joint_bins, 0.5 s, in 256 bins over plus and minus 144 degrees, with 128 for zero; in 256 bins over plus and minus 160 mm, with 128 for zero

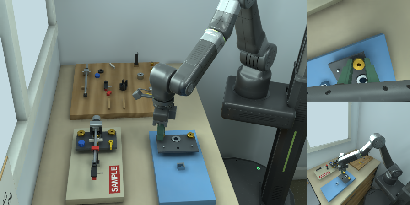R joints -65 47 73 0 60 61, 356 492 74, 0 0 -100, 8 -100 0, 24. Torso joints 462. Base. Camera 162 1512 888, 18 -81 -55, -97 -24 4

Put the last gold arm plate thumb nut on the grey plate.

128 128 128 128 128 184 0 128 128 128 128
